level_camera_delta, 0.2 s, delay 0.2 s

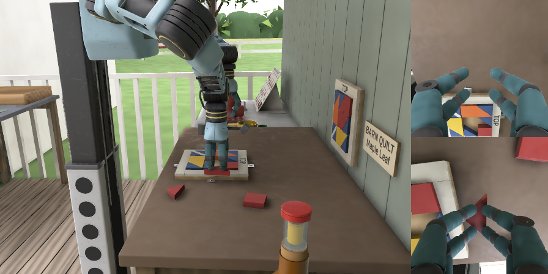R 25 379 964, 0 100 0, -18 0 -98, 6, tips 20 -11 130, 19 11 130, -19 11 130, -19 -12 130. L 75 315 1348, 0 100 0, 99 0 -11, 29, tips 18 23 131, 19 -23 131, -19 -23 131, -19 23 131. Base. Camera 446, -1 29 96, 100 3 0

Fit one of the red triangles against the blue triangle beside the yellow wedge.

R497499598500567500495t499508497i500488495m500488495r500513495 L500501500500500500501t500500500i500500500m500500500r500501500 B500500500
